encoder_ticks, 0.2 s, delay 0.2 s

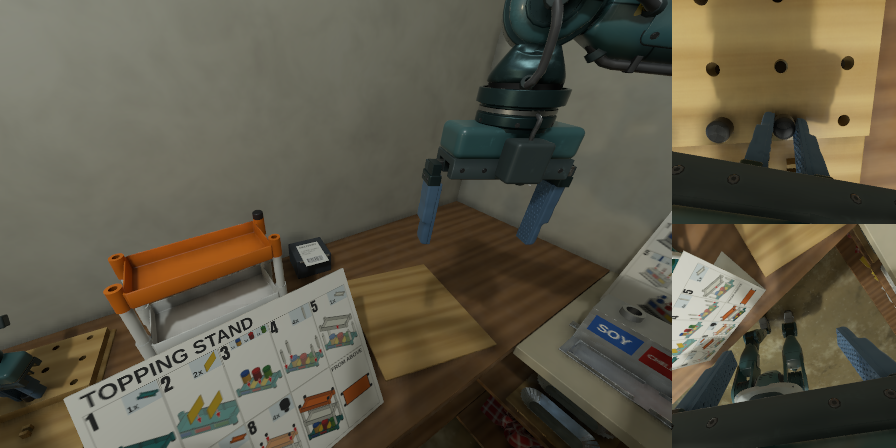R joints 132 41 -102 105 -55 98 -117, 383 -163 1264, 0 0 -100, 0 -100 0, 110. L joints 84 77 -122 65 108 -46 -8, 400 624 864, 16 3 -99, 18 -98 0, 22. Torso joints 480. Base. Camera 119 1 1431, 86 1 -51, 1 -100 0
3553,2517,891,3243,1419,3166,718,110,3001,2927,659,2792,3278,1528,1962,22,480,0,0,2048

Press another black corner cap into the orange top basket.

3553,2517,891,3243,1419,3166,718,110,3065,2972,685,2841,3210,1453,1995,0,480,0,0,2048
